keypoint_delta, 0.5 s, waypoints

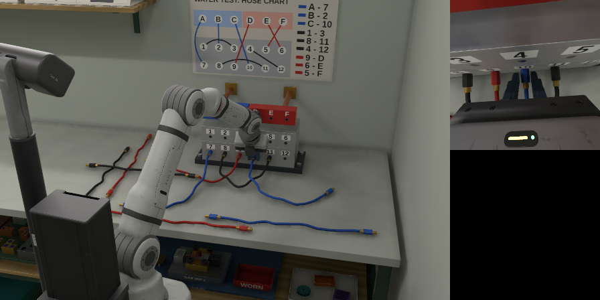R 96 825 1646, 12 85 52, 97 0 -23, 22. Base. Camera 1739, 0 44 90, 100 1 0

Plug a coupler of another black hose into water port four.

R478478490478500500506500501 B500500500
